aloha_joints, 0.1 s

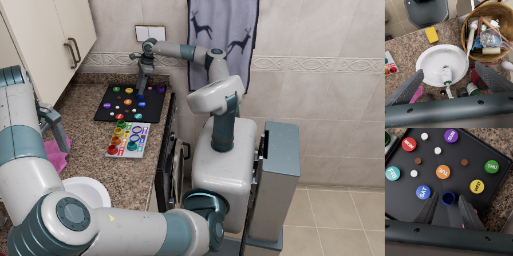R joints 81 80 -76 80 -82 78 -33, 588 -642 939, 29 18 -94, 54 -84 0, 50. L joints 153 35 -118 96 -41 99 -128, 476 216 1300, 0 0 -100, 0 100 0, 128. Torso joints 649. Base. Camera -9 654 1918, 17 -72 -67, -98 -22 -1
[2.662, 0.616, -2.059, 1.675, -0.716, 1.731, -2.234, 1.00, 1.422, 1.397, -1.331, 1.403, -1.424, 1.364, -0.580, 0.39, 0.649, 0.000, 0.000, 0.000]

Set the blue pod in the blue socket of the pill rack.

[2.662, 0.616, -2.059, 1.675, -0.716, 1.731, -2.234, 1.00, 1.416, 1.398, -1.333, 1.405, -1.423, 1.355, -0.580, 0.39, 0.649, 0.000, 0.000, 0.000]
